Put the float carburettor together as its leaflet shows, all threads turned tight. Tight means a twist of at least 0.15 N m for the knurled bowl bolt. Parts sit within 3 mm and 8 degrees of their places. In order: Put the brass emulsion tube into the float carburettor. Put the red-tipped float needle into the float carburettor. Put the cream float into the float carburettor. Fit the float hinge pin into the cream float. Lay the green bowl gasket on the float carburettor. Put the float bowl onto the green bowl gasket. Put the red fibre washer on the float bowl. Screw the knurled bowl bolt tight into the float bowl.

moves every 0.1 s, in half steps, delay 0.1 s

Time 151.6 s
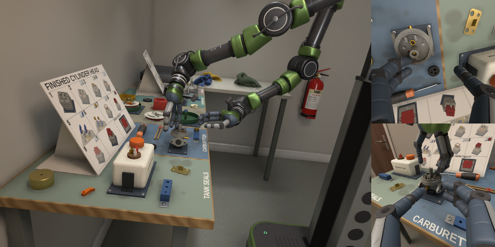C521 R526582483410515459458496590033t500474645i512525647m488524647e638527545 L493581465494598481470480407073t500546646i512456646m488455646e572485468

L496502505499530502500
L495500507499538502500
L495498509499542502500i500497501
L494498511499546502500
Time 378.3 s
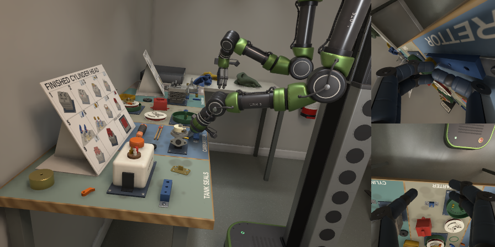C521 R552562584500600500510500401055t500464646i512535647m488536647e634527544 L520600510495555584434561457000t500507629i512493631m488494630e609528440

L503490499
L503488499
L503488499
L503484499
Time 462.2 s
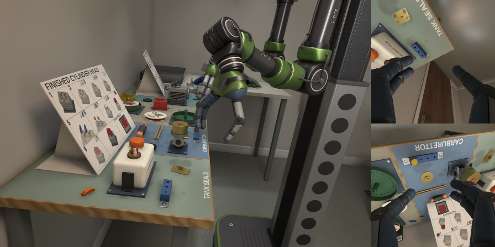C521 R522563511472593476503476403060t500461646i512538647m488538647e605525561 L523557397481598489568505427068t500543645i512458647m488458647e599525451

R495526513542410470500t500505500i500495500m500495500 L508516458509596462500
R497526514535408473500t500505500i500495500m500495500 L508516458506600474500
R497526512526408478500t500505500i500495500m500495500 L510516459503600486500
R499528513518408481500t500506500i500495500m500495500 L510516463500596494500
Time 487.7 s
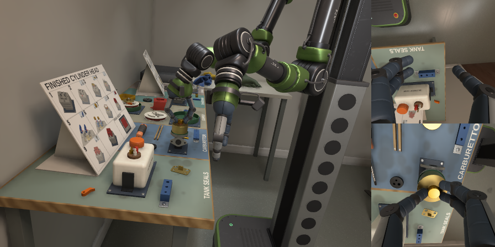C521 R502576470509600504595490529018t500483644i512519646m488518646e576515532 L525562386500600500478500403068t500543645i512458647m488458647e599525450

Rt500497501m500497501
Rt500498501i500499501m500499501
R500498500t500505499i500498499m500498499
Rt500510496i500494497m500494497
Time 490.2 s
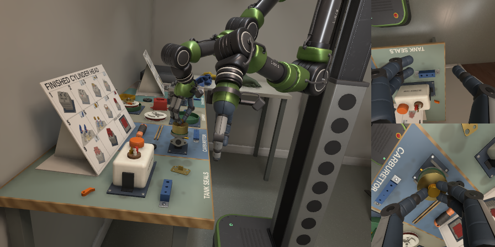C521 R503576470493600496423492437012t500484644i512514646m488512645e555494516 L525562386500600500478500403068t500543645i512458647m488458647e599525450

R501498496497660497500
R500498496496660499500
R500498496496660499500
R498498495496660499500
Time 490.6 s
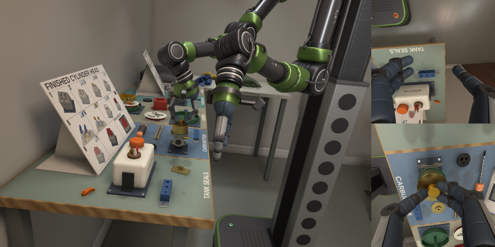C521 R503576470492600502401492514012t500484644i512514646m488513645e556499522 L525562386500600500478500403068t500543645i512458647m488458647e599525450

R498498495496660499500
R497498497496660500500
R497498497496660500500
R496498499495660502500
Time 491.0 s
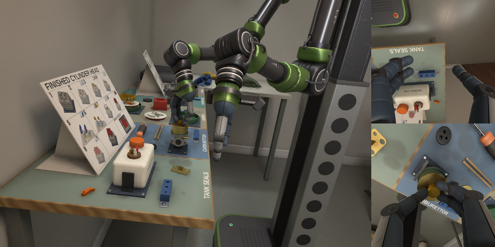C521 R503576470497600508445491583012t500484644i512514646m488513645e563507530 L525562386500600500478500403068t500543645i512458647m488458647e599525450

R496498499497660503500
R496498500497658503500
R496498500497650503500
R496498500496612505500
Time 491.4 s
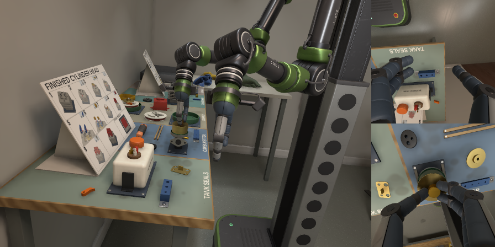C521 R502576469503600509525491596012t500485644i512514646m488513645e572514535 L525562385500600500478500403068t500543645i512458647m488458647e599525450

hold
R497496501497530503500
Ri500492497m500494499
hold
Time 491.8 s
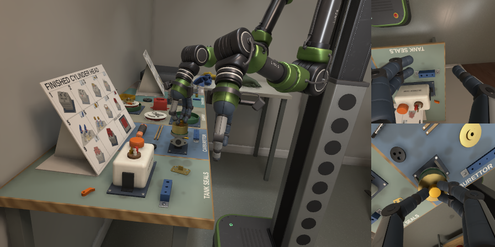C521 R502576469505600506559493580012t500486644i512515646m488514645e576516536 L525562386500600500478500403068t500543645i512458647m488458647e599525450

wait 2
Rt500507497i500493497m500495498
Rt500502499i500498499m500498499
Rt500499500i500501500m500501500
Rt500498500i500502500m500502500
Rt500498500i500502500m500502500
hold
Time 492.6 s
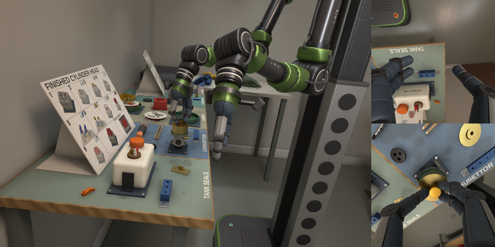C521 R502576469505600505560493579017t500484644i512517646m488517646e576516536 L525562386500600500478500403068t500543645i512458647m488458647e599525450

R502500501500492500500
R504500501500452500500
R506500502500408500500
R506498502499370502500
R504498500497352501500t500501500
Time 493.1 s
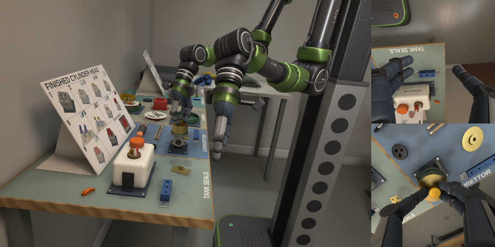C521 R502576469504600507545492589018t500483644i512518646m488518646e575515536 L525562386500600500478500403068t500543645i512458647m488458647e599525450

R504498500497344501500t500501500
R504498500498342499500
R506498502498342499500
R506498502498342499500
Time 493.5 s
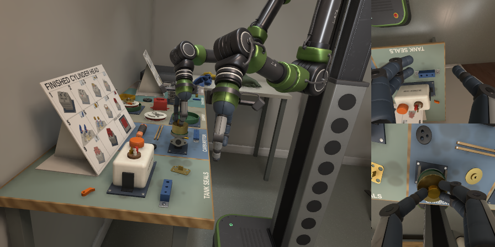C521 R502576469497600508468492594018t500483644i512518646m488517646e568511533 L525562386500600500478500403068t500543645i512458647m488458647e599525450

R505498504499342497500t500502500
R505498504499342497500
R506498507499342497500t500502499
R505500509501342498500
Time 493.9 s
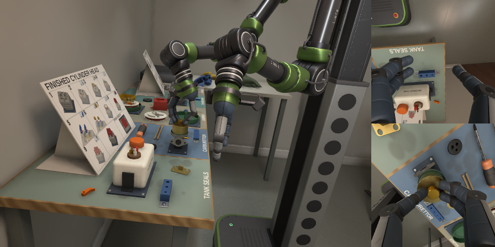C521 R502576469492600503409492540018t500482644i512518646m488517646e558503526 L525562385500600500478500403068t500543645i512458647m488458647e599525450

R503498510501342498500t500503499
R501498509502342501500
R499498508502340501500
R497498507502340501500
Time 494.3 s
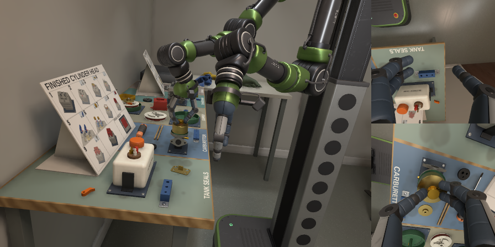C521 R503576469494600496409492459018t500482644i512518646m488517646e554495518 L525562386500600500478500403068t500543645i512458647m488458647e599525451

R495498507503340503500t500503499
R496498505501340503500
R495498502500340504500
R495498502500340504500t500503499
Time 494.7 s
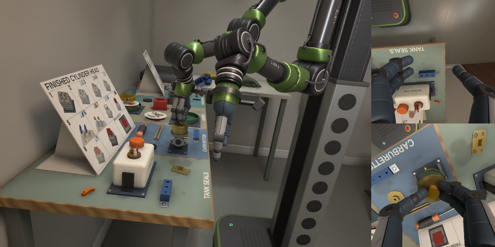C521 R503576470499600492469492405018t500483644i512518646m488517646e558496516 L525562386500600500478500403068t500543645i512458647m488458647e599525450

R494498500500340504500
R494498500500340504500t500503500
R494498498500340506500t500503500
R497498497500340506500
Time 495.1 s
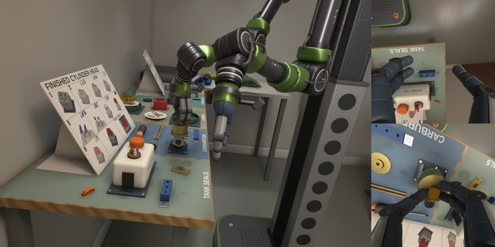C521 R502576470506600493549491414018t500483644i512518646m488517646e567505520 L525562386500600500478500403068t500543645i512458647m488458647e599525450

R497498497498340506500
R500498496498340506500
R500498496496340505500
R500498494496348505500t500503499
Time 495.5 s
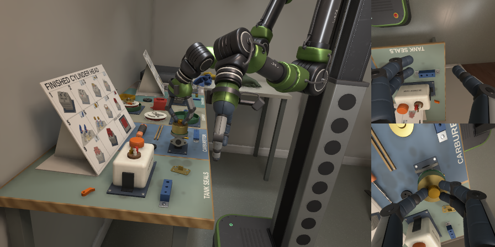C521 R502576470510600499597491479017t500484644i512518646m488517646e574513528 L525562386500600500478500403068t500543645i512458647m488458647e599525450

R500498496496388505500
R500498496496434505500t500499501i500497500m500497500
R501498498494470504500t500500501i500499500m500499500
R501498498t500503499i500496499m500496499
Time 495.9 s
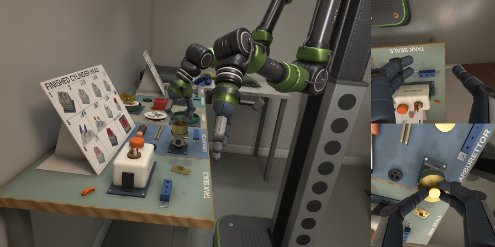C521 R502576470508600505590491543017t500484644i512518646m488517646e577516534 L525562386500600500478500403068t500543645i512458647m488458647e599525450

Rt500508497i500493498m500493498
R500498500499506502500t500506497i500495498m500495498
R501498503500544500500t500506498i500494498m500495498
R501498503500588500500
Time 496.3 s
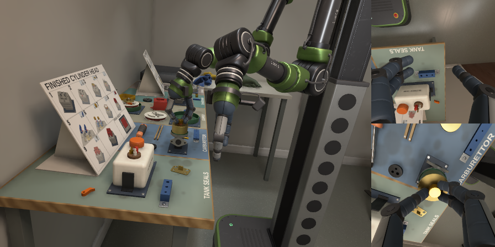C521 R502576469506600503588493547013t500485644i512516646m488515646e577516535 L525562386500600500478500403068t500543645i512458647m488458647e599525450

R500498504500622500500
R500498504500640500500i500495499
R502498505502648501500t500507498
R503498503501650503500t500508497i500494498m500494498
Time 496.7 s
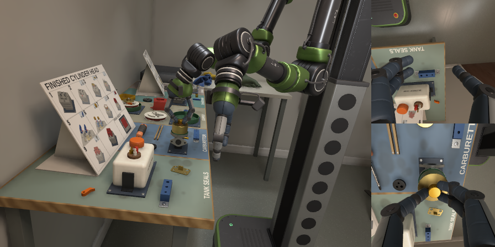C521 R502576470508600500599492507013t500485644i512515646m488514645e576514531 L525562386500600500478500403068t500543645i512458647m488458647e599525450

R503498503502652501500t500509497i500493497
R505498504502652501500t500510496i500492497m500494498
R506498502502652501500
R506498502503650499500
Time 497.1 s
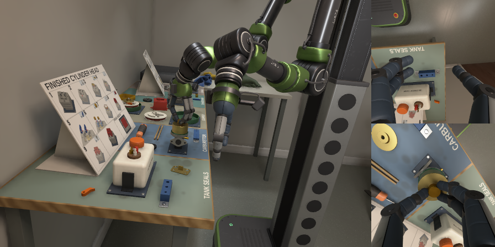C521 R502576470505600494568492427012t500485644i512515646m488513645e570508523 L525562386500600499478499403068t500543645i512458647m488458647e599525450

R506498500503650499500
R504498500501650498500
R504498500501652498500
R505498498501644498500
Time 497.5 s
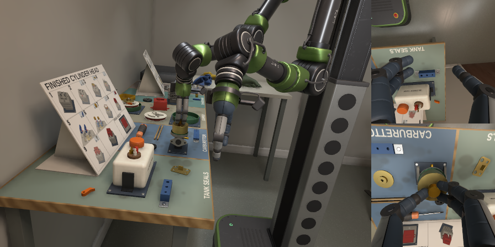C521 R502576470499600492496492400012t500484644i512514646m488513645e562499517 L525562386500600499478499403068t500543645i512458647m488458647e599525450

R504498500501608496500
hold
R503498499499528497500
hold
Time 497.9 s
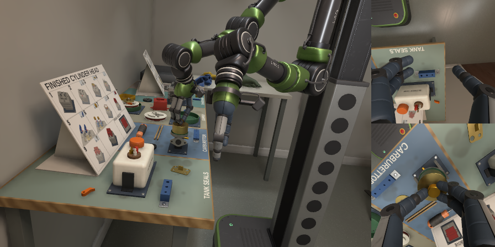C521 R503576470495600495438494422012t500484644i512514646m488513645e555494515 L525562386500600500478500403068t500543645i512458647m488458647e599525450

hold
hold
R503498497497542501500t500514495i500492497m500494498
R503498497497586501500t500521491i500486494m500488495
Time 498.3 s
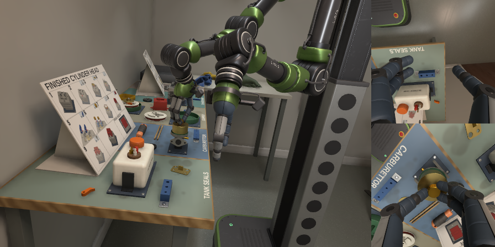C521 R503576470496600496435494425012t500484644i512514646m488513645e555493515 L525562386500600500478500403068t500543645i512458647m488458647e599525450

R504498495497622501500t500522490i500485494m500487495
R502498494498638499500
R500498494496642499500t500520491
R500498494496646499500m500488495
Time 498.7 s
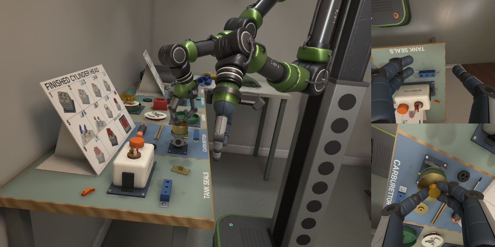C521 R503576470493600498406492466011t500485644i512514646m488512645e554495518 L525562386500600500478500403068t500543645i512458647m488458647e599525450

R498498495496646499500t500519491
R498498495496646499500
R498496495496646499500
R497496497496646500500
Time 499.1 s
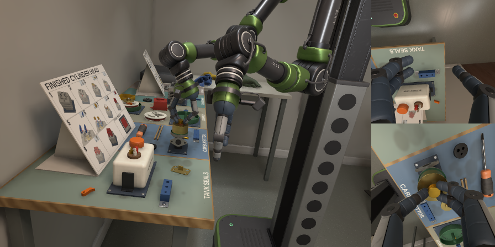C521 R503577470493600504408492539011t500485644i512514646m488512645e558502525 L525562386500600500478500403068t500543645i512458647m488458647e599525450

R497496497497648501500
R496496499497648501500
R496496499497646503500t500518492i500487494m500489496
R496496500497646503500
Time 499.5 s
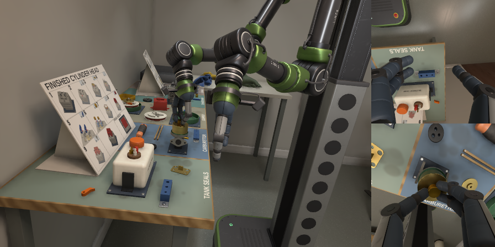C521 R503576469498600508462492592011t500485644i512514646m488512645e566510532 L525562385500600500478500403068t500543645i512458647m488458647e599525450

R496496500497646503500
R496496500497640503500
R497496501497604503500
hold
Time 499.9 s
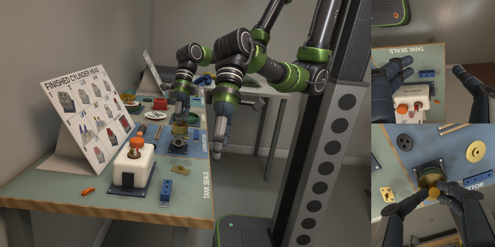C521 R502576469504600508527491596011t500485644i512514646m488513646e574515536 L525562385500600500478500403068t500543645i512458647m488458647e599525450

hold
Rt500512495i500491496m500493497
Rt500513495i500489496m500492497
Rt500515493i500488495m500490496
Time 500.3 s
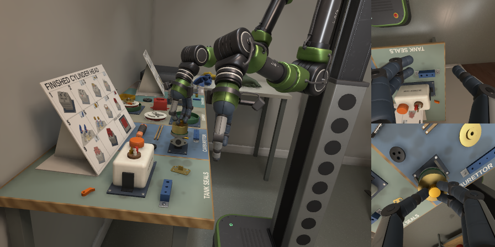C521 R502576469505600505559493580011t500485644i512514646m488513646e576516536 L525562386500600500478500403068t500543645i512458647m488458647e599525450

R499496502499500502500t500513495i500490496m500491497
Rt500504499i500496499m500497499
Rt500499500i500501500m500501500
Rt500498500i500502500m500502500
hold
R502498501
R502498501500492500500
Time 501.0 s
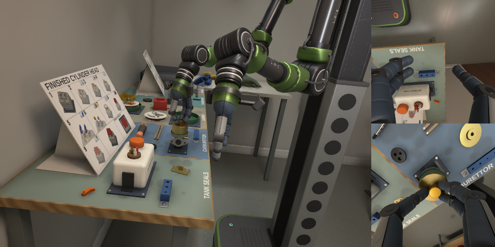C521 R502576469504600505560493580017t500483644i512517646m488516646e576516536 L525562386500600500478500403068t500543645i512458647m488458647e599525450

R504500501500454500500
R506500502500408500500m500499499
R506500502500372500500
R504498501500352500500t500501500
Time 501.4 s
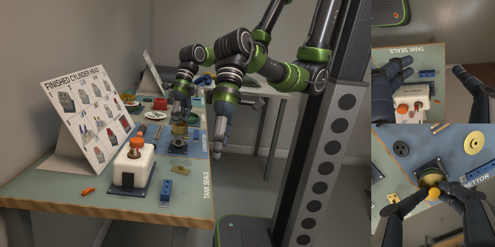C521 R502576469503600507537492593017t500483644i512517646m488516646e575516536 L525562386500600500478500403068t500543645i512458647m488458647e599525450

R504498500498346499500
R504498500496342499500
R506498502496342499500
R506498502496340499500
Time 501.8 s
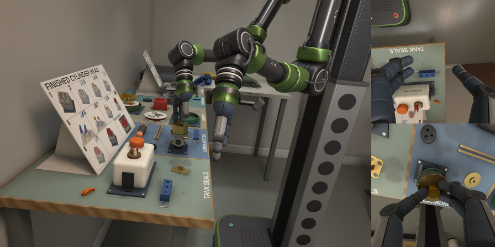C521 R502576469497600508459492591017t500483644i512517646m488516646e567511533 L525562386500600500478500403068t500543645i512458647m488458647e599525450

R505498504498342499500
R505498504498342499500t500502499
R504498506501342498500
R504498506501342498500
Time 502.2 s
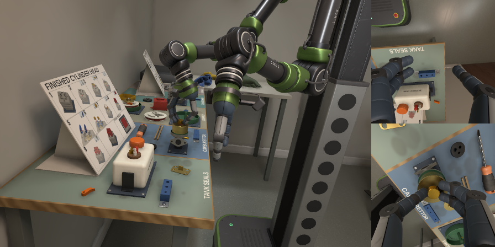C521 R502576469492600502405492530017t500483644i512517646m488516646e559503526 L525562386500600500478500403068t500543645i512458647m488458647e599525450

R501498507501342498500m500499501
R501498507501342498500t500503499
R500498506502342501500m500499500
R500498506502340501500t500504499
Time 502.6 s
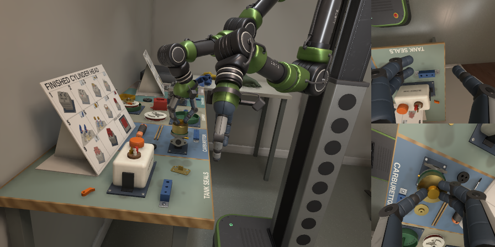C521 R503576469494600495414493450017t500482644i512517646m488516646e554495518 L525562386500600500478500403068t500543645i512458647m488458647e599525450

R498498506501340503500
R496498505501340503500t500504499
R494498504500340504500
R493498501500340504500t500504499
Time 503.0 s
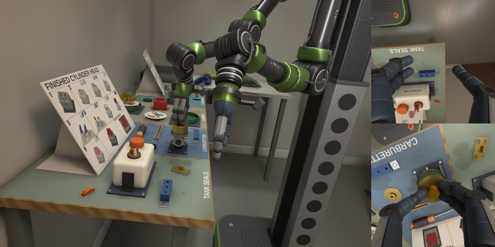C521 R503576470500600492479492403017t500483644i512517646m488516646e558496515 L525562386500600500478500403068t500543645i512458647m488458647e599525450

R493498501500340504500
R494498500500340504500t500504499m500499499
R494498498500340506500t500504499
R497498497498340506500
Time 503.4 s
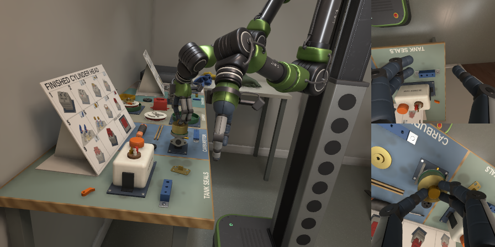C521 R502576470507600494558491419016t500483643i512517646m488516646e567505520 L525562386500600500478500403068t500543645i512458647m488458647e599525450

R498498495498340506500
R500498496498340506500
R500498496496340505500
R500498494496348505500
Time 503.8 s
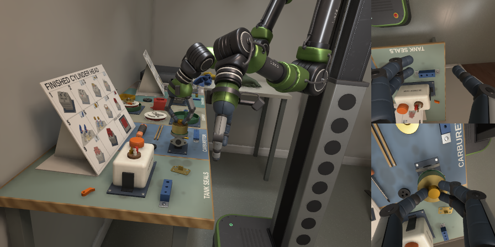C521 R502576470509600500599491489016t500484643i512517646m488516645e574513529 L525562386500600500478500403068t500543645i512458647m488458647e599525450

R500498496496388505500
R500498496496434505500t500498502i500497501m500502501
Rt500501500i500497499m500498500
Rt500510496i500491496m500491497
